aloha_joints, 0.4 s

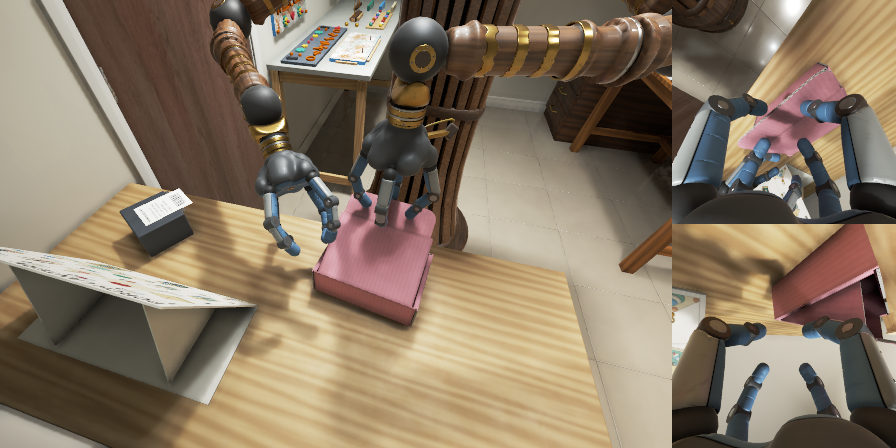R joints 67 66 -101 103 66 -34 -39, 787 -217 932, 59 52 -62, -1 77 63, 76, tips 0 -48 179, 48 0 179, 1 48 179, -47 0 179. L joints 15 78 -90 91 73 -88 -20, 680 -83 963, 7 -1 -100, 10 99 0, 69, tips 0 45 179, 45 0 179, 0 -44 179, -44 0 179. Torso joints 377. Base. Camera 1153 -67 1396, -66 -18 -73, -26 96 0
[0.258, 1.356, -1.578, 1.581, 1.282, -1.535, -0.350, 0.36, 0.000, 0.045, 0.179, 0.045, 0.000, 0.179, 0.000, -0.044, 0.179, -0.044, 0.000, 0.179, 1.161, 1.150, -1.769, 1.796, 1.152, -0.586, -0.682, 0.39, 0.000, -0.048, 0.179, 0.048, 0.000, 0.179, 0.001, 0.048, 0.179, -0.047, 0.000, 0.179, 0.377, 0.000, 0.000, 0.000]

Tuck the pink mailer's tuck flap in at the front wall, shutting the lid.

[0.272, 1.332, -1.603, 1.621, 1.233, -1.515, -0.317, 0.36, 0.000, 0.045, 0.179, 0.045, 0.000, 0.179, 0.000, -0.044, 0.179, -0.045, 0.000, 0.179, 0.919, 1.204, -1.653, 1.640, 1.073, -0.865, -0.345, 0.39, 0.000, -0.048, 0.179, 0.048, 0.000, 0.179, 0.001, 0.048, 0.179, -0.047, 0.000, 0.179, 0.377, 0.000, 0.000, 0.000]
